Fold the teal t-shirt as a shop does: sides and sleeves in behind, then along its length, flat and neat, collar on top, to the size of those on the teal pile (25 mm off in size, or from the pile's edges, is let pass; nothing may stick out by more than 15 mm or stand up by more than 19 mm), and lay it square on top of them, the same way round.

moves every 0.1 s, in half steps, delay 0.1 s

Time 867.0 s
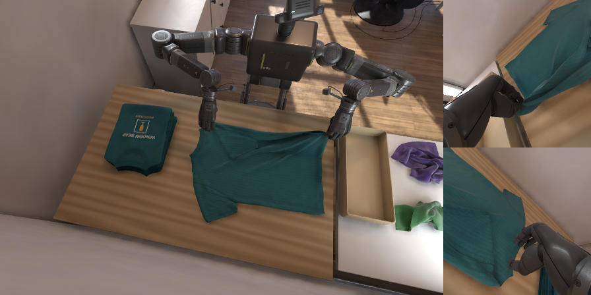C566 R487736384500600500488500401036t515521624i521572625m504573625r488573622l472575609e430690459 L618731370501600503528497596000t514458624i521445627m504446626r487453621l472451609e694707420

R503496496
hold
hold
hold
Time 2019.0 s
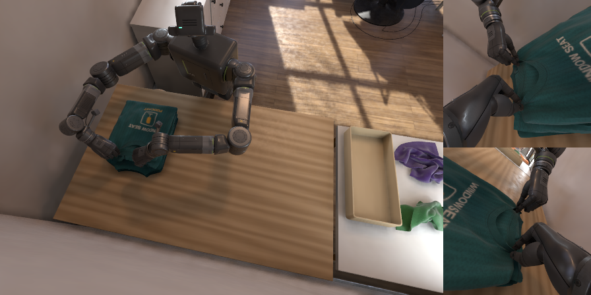C566 R374746350505600498588495452000t515538625i518552626m506545563r490543556l478542551e359709435 L411746342495600500600505507000t514460626i517449625m506455563r490457556l478458551e515706349

hold
Lr500499500
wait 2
R500492500 L502492499
R499486498 L501486497
R501480497 L501482497
R501478497 L503482496
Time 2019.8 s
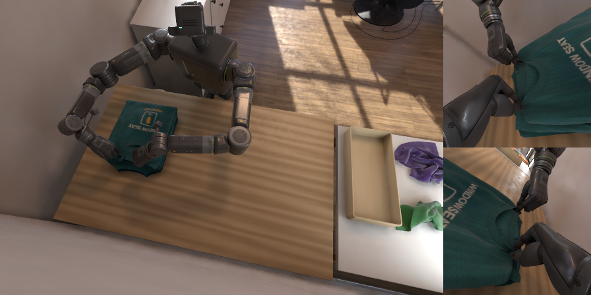C566 R374745350505600498588495452000t515538625i518552626m506545563r490543556l478542551e360709435 L411744342495600500600505507000t514460626i517449625m506455563r490457556l478458551e515706349

R501480497 L503482496
R501484497 L501486497
L500490500
hold
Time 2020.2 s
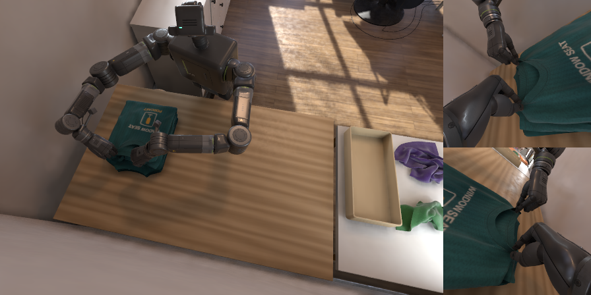C566 R374741349505600498588495452000t515538625i518552626m506545563r490543556l478542551e361707433 L411741341495600500600505507000t514460626i517449625m506455563r490457556l478458551e514705349

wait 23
R500496500 L502498499
R501496497 L500498496
R502498495 L501498493
R501498493 L501498493499500503500
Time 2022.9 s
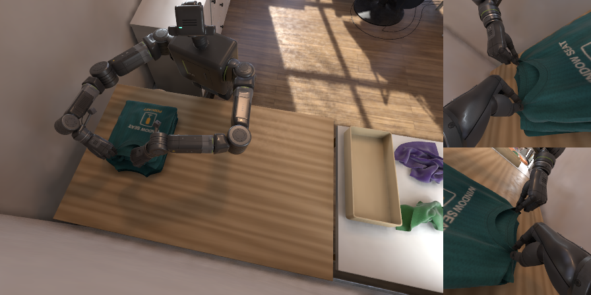C566 R374741348505600498588495452000t515538625i518552626m506545563r490543556l478542551e362706432 L410741340495600500600505507000t514460626i517449625m506455563r490457556l478458551e514705349

R499498494499500498500 L501500493
R499498494 L501500493
R501498493 L500498491
R500498491 L499498489
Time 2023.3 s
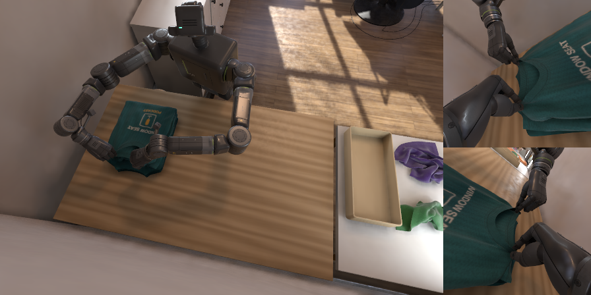C566 R373741346506600498588494452000t515538625i518552626m506545563r490543556l478542551e364706430 L410741338494600500600506507000t514460626i517449625m506455563r490457556l478458551e514705349

R499498489497500499500 L499500489
R499500489 L500500491499500503500
R498500492 L499500489
R500500491499500498500 L500500487499500503500
